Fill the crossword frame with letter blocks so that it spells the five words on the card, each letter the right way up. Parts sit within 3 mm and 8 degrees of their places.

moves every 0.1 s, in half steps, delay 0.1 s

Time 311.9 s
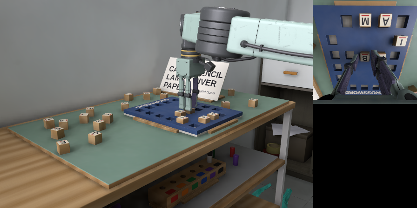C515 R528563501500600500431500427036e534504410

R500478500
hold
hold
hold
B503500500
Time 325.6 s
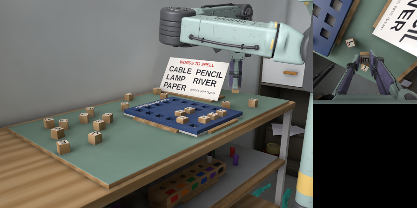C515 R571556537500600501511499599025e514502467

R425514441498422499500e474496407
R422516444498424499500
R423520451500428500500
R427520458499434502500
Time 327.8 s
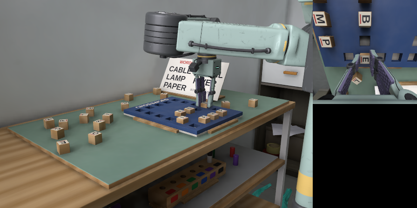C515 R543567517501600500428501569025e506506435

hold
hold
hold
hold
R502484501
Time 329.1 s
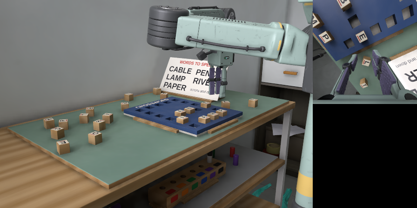C515 R557560525500600500473500596040e508503449

R521510512501524498500
R509506505
R504502501500502500500
R500500500
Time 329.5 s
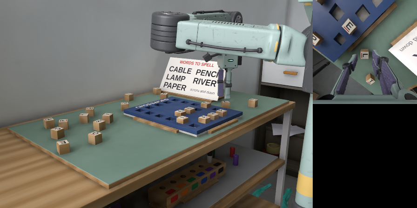C515 R563562529500600500495500600040e510505456

hold
R500502500
R500514500
R500526500
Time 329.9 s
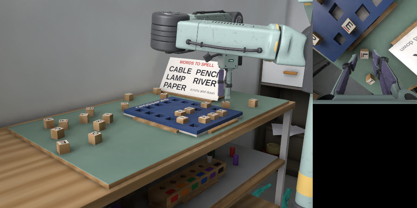C515 R563563529500600500495500600040e510505456

R498530499500502500500
R498524499500502500476
R501516498e499502498
R501510498
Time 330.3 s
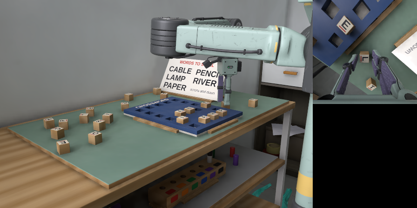C515 R563568529500600500496500600037e509509456

hold
hold
hold
R500480500
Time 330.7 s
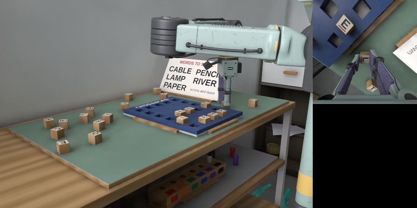C515 R563569528500600500496500600025e509508456

R496458499502496501500
R477442485500480500500
R454440466500462500500e491466443
R422462444501438498500e488472405
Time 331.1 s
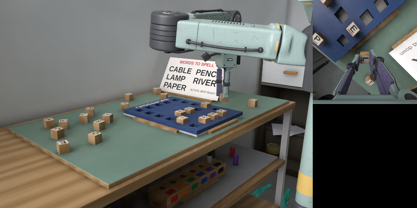C515 R559560526500600500486500599025e509505453

R402486428500420500500e488490382
R401500430498420499500e495496388
R420506444498436499500e501498411
R454520466498462499500
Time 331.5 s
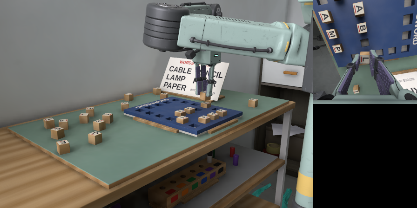C515 R540557512500600501437500578025e507502430

R479532486499482502500
R495530496
R500520500
R500510500
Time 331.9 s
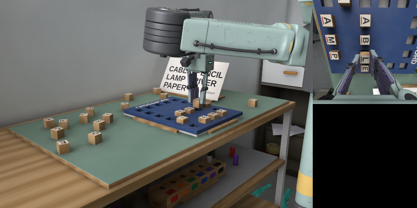C515 R536562509500600500427500569025e507504423

hold
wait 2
R500502500
hold
R500506500
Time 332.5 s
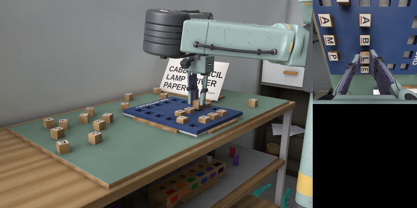C515 R535563509500600500427500569025e507505423

R500508500
R502510501
R502510501
R500510500
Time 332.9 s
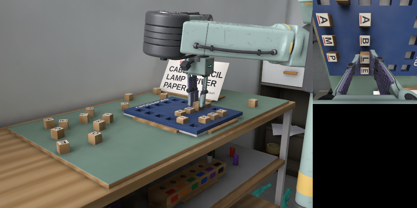C515 R535565509500600500427500569025e507506424

R500512500
R500510500
hold
R500502500500500500510
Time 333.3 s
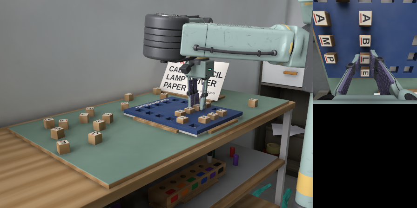C515 R536567509500600500428500569025e507507424

R500502500500500500508
R500500500
hold
hold
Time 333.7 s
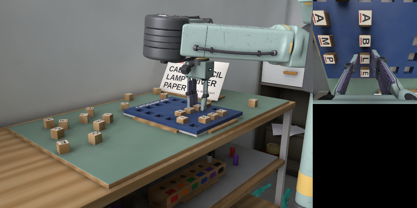C515 R536567509500600500428500569033e507507424

hold
R498484499
R493470502500502500507e501480496
R471462508500508500500
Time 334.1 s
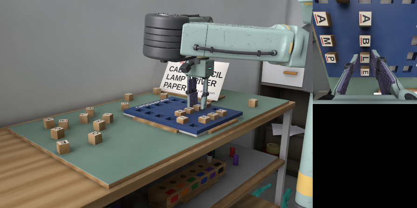C515 R535565509500600500428500569033e507507423

R442466515498516499500
R406478523500524500500
R385492530500530500500e499504512
R370500532500534500500e498506522
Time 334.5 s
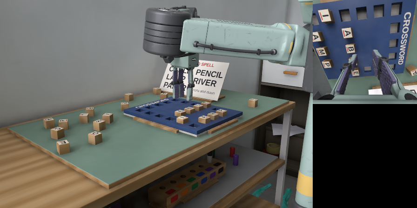C515 R521559513500600500438500578040e507504424

R366502532500536500500e498506530
R366504532501536502500e498508537
R368504533501534502500e499506548
R377510531501532502500e501504556
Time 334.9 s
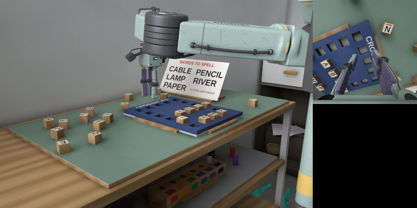C515 R493559520501600500460501592040e506506430

R390516529501528502500
R428514519501520504500
R460510509501510504500
R484506504501504502500
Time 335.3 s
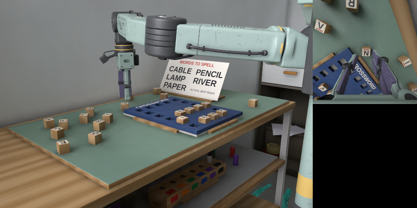C515 R473562525501600500477501597040e507507441

hold
hold
R500500500499500502500
R498502499
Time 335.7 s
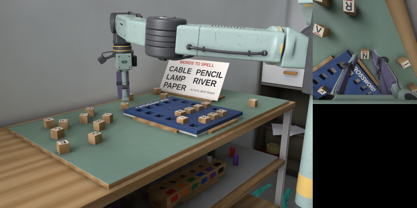C515 R472563525501600500478500597040e507508442

R499514502
R499526502
R501528502
R500524500500500500476
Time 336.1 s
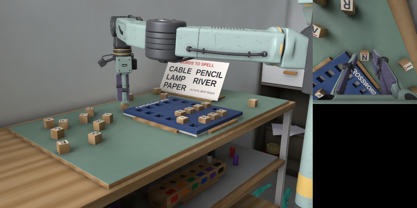C515 R472566525500600500478500597040e507509442

R500516500
R500510500
hold
hold
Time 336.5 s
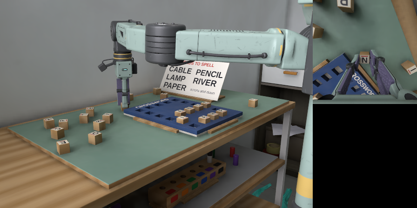C515 R472569525500600500478500597026e507512442

hold
R500480500
R502458499500496500500e501474496
R509440490500482500500e501462488
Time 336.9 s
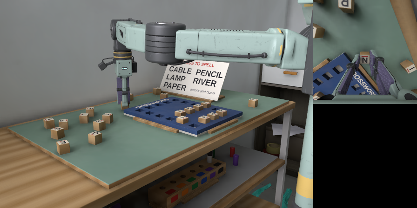C515 R472567526500600500477500597025e507511442

R518440480500464500500
R532462468500440500500
R541484458500420500500e498490443
R547498451501408498500e499492437
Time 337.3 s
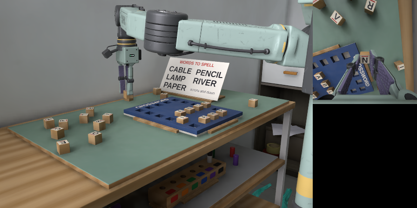C515 R477557520499600500447499585025e507505437

R548500447499404498500e502490440
R548502447499404498500e505496439
R550500450501406498500e507494440
R550500450501404498500e510486445
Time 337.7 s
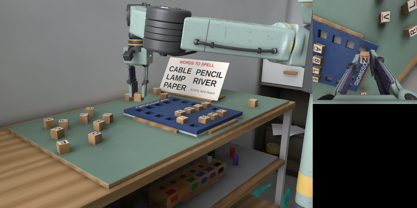C515 R487556509499600500405499530025e507503423

R550500450499404498500e512486445
R550502450499404498500e513486446
R547500451501408498500e515486446
R541502458501418498500e516486452
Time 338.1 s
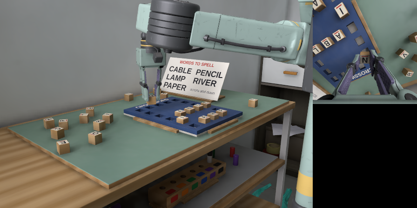C515 R498557499499600500408499462025e509500411

R533506466501434498500
R521520479499460498500
R509532492498482499500
R501530498500494500500
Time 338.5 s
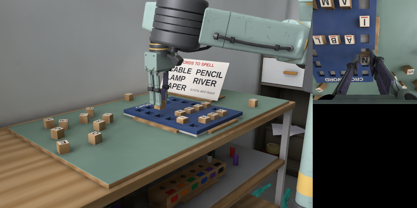C515 R504559492500600500430500428025e512499402

R500520500
R500510500
hold
hold
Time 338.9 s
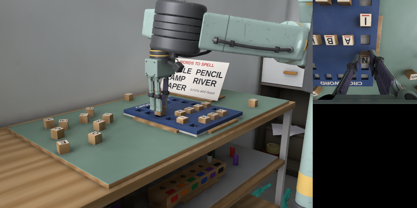C515 R504563492500600500431500427025e512501402

hold
R500500500
R499502498
R499506498
R500510500
R500510500
R500510500
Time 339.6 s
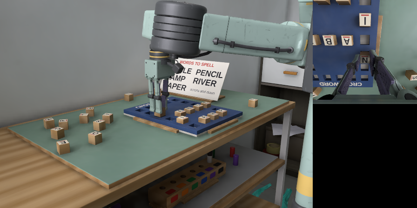C515 R504564492500600500431500427025e512502402

R500510500
R500512500
R500510500
hold
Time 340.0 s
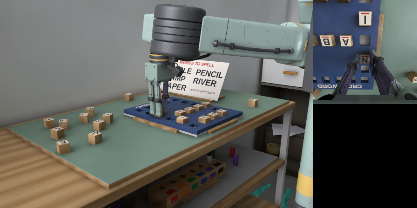C515 R504567492500600500431500427025e512503402

R500502500500500500510
R500500500500500500508
hold
hold
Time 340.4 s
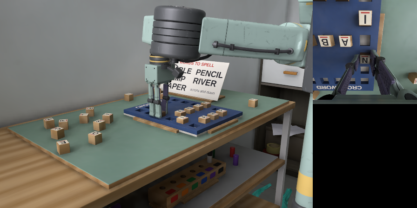C515 R504567492500600500431500427032e512504402

hold
hold
R500484500500502500500e502486501
R494470498500504500507e502480499
R468462495500514500500e502484499
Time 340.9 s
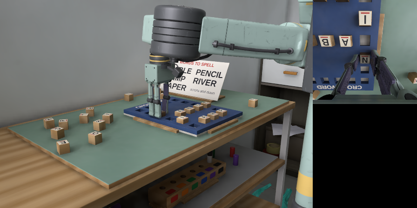C515 R504566492500600500431500428033e512503402

R438466491500528500500e501490502
R407480484500544500500e499502502
R381492474500558500500e496512505
R371500465500564500500e496514507
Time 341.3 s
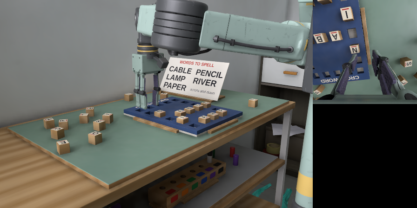C515 R492559490500600500418500443040e512501402

R370502459499566502500e495512511
R377502450499566502500e495512511
R380502441499566502500e494512513
R383502429499566502500e494508515
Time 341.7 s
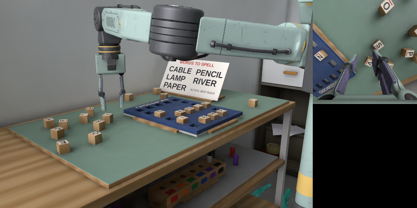C515 R464559482501600500401501487040e511504404

R389504422499566502500e496508513
R398512421499560504500e496508515
R415518428499552504500
R440516448499538502500
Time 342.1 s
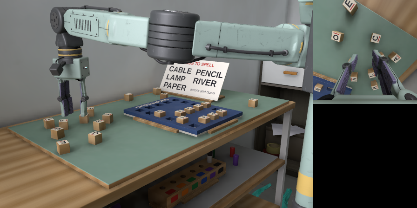C515 R441560466501600500406501533040e509506408

R466510472499522502500
R486506490
hold
hold
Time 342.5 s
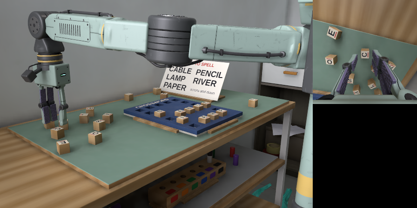C515 R432562458501600500414501551040e509507411

hold
R499512502
R499526502
R499530502500502500500
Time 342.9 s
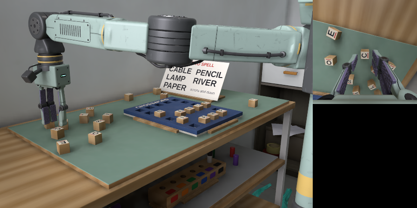C515 R432563458500600500414500550040e509508411

R500526500500502500476
R500516500
R500508500
R500504500
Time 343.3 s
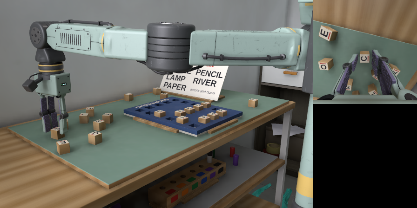C515 R432569459500600500414500551036e509511411

hold
hold
R500480500500498500500
R504458501500496500500e500474500
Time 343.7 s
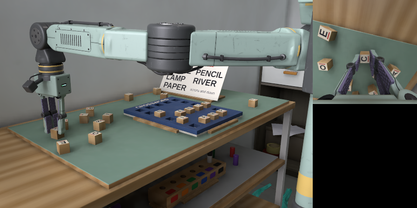C515 R432569459500600500414500551025e509511411

R517442505500482500500e505464489
R535442510500464500500e509468476
R559460519500438500500e513478460
R578484526501418498500e518484453
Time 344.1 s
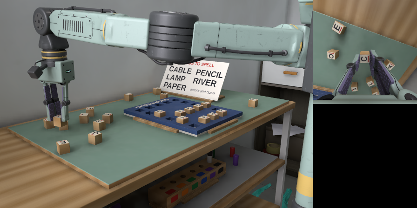C515 R436559460499600500408500539025e510505408

R589498530501408498500
R591500530501404498500
R593500531501402498500e517492463
R593500531501400498500e515488471
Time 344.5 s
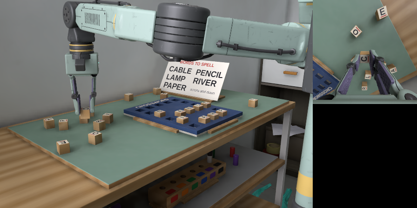C515 R454556466499600500403499476025e513503398

R591500530502402499500e513486477
R591502530502404499500e512484480
R593500531501402498500e510480486
R593500531501402496500e509478492
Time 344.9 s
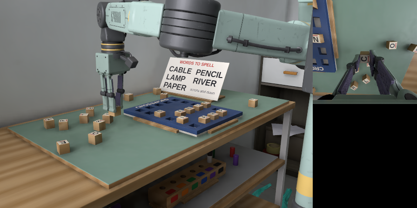C515 R473557472499600500443499418025e516499392

R593500531501400498500e507476496
R591500530501402498500e506472502
R591500532501404498500e502472507
R591502532501404498500e501470511
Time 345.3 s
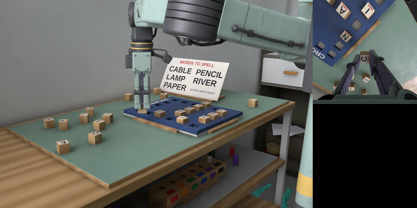C515 R493556478499600500512500401025e518494391

R578502526501416498500e501474513
R561506520501436498500e501480513
R537518515502460499500e499492510
R517530507500482500500
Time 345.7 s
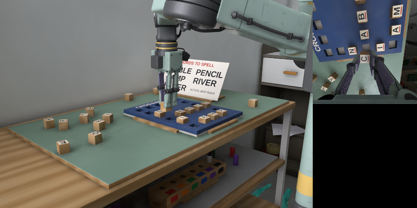C515 R510557484500600500566500425025e518488394

R504528501500494500500
R500520500
hold
hold
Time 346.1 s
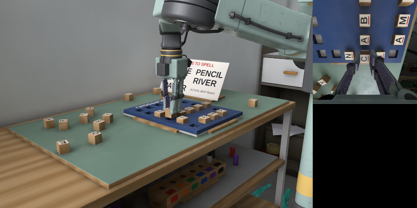C515 R512563485500600500572500431025e517489395

hold
R500502500
R500504500
R500506500
R500508500
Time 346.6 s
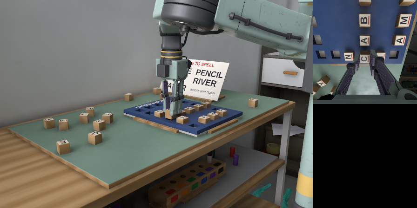C515 R512563485500600500572500431025e517490395

R500510500
R500510500
R500510500
R500512500
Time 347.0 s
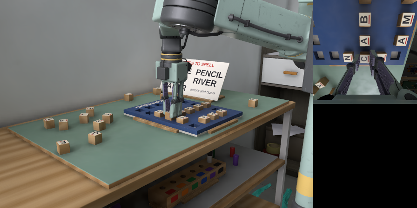C515 R512565485500600500572500431025e517491395

R500510500
hold
R500502500500498500510
R500502500500498500508
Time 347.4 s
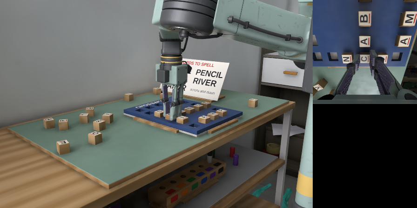C515 R512567485500600500572500431025e517492396

hold
hold
hold
hold
R500484500
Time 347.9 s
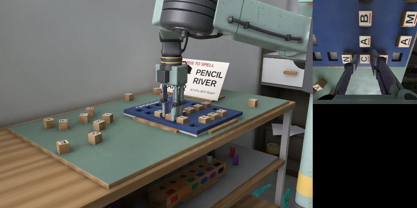C515 R512567485500600500573500431033e516492396

R498468499500502500507
R488462499500504500500
R471466498500506500500
R438480493500512500500e501500498
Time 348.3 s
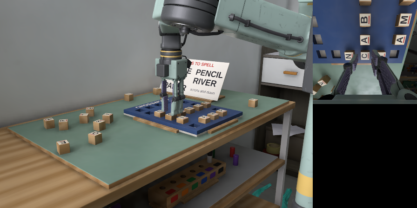C515 R511562485500600500572500430040e517490395

R407492490500518500500e496510501
R389500489500522500500e491516508
R379502488500524500500e487520517
R379502488500524500500e485522523
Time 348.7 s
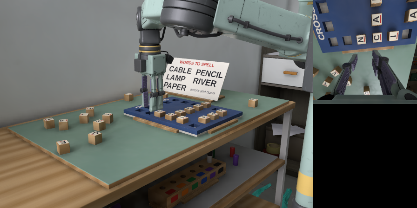C515 R493559483500600500563500422040e516492396

R377500486499526502500e483520530
R375500487499526502500e480520540
R377500488499524502500e480520546
R375502487501526502500e477520560
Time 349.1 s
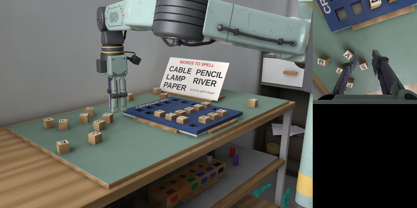C515 R467559480501600500547499412040e513496402

R377506488501526502500e478520569
R384510490499524504500
R396516491499520504500
R429516494499514504500
